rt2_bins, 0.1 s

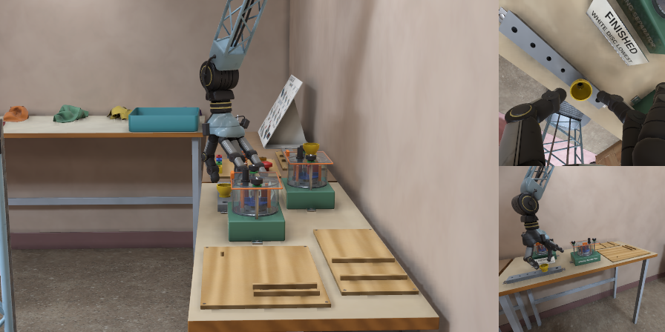R 535 175 70, 3 -7 -100, 42 -90 8, 55, tips 0 -40 176, 30 124 157, 0 38 178, -30 125 157. Camera 5 -1648 484, 31 93 -20, 95 -31 0

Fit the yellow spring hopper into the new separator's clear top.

0 128 128 124 128 128 128 161 128 128 128 128 128 128 128 128 128 128 128 128
